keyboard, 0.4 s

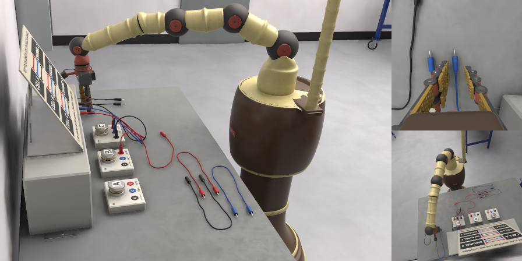R -409 877 1767, 8 100 4, 39 0 -92, 30. Base. Camera 1736, 4 48 88, 100 -8 0

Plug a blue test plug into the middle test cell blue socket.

> a3 f7 w2
